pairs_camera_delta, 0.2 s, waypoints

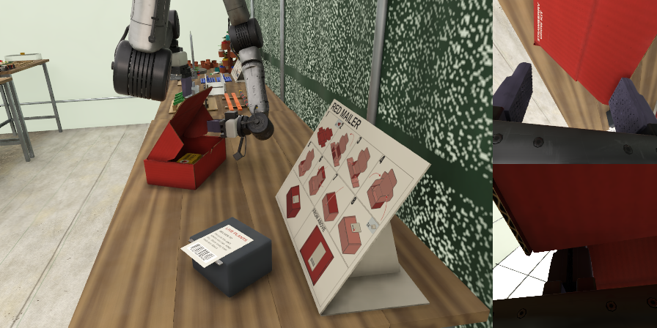R -116 -129 1228, -94 -5 35, -34 35 -87, 2. L -209 -205 1026, 4 92 38, 95 9 -30, 84. Base. Camera 1277, -4 -92 -39

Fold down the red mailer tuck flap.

R: position x=+0 y=+0 z=+0 rotation rx=-0.3 ry=-0.1 rz=+0.3 grip=-2 | L: position x=+14 y=-15 z=+48 rotation rx=+0.2 ry=-0.4 rz=-0.1 | base forward=+0 left=+0 turn_left=+0.0
